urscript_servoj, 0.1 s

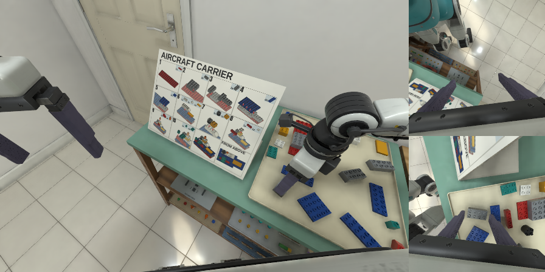R joints 106 68 -119 133 -95 76 28, 324 -266 51, 0 0 -100, 59 -80 0, 72. L joints 132 61 -108 123 -63 95 -119, 340 250 244, 0 0 -100, 0 100 0, 128. Torso joints 331. Base. Camera 146 -7 495, 64 -6 -77, -9 -100 0
servoj([1.8536, 1.1798, -2.0696, 2.3286, -1.6583, 1.3260, 0.4972]) # right
rq_move(111) # right
servoj([2.3099, 1.0573, -1.8834, 2.1535, -1.0931, 1.6645, -2.0782]) # left
rq_move(0) # left
set_torso([0.331])
set_base([0.000, 0.000, 0.0000])

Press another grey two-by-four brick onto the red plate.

servoj([1.8532, 1.1813, -2.0691, 2.3287, -1.6590, 1.3271, 0.5052]) # right
set_base([0.000, 0.000, 0.0001])
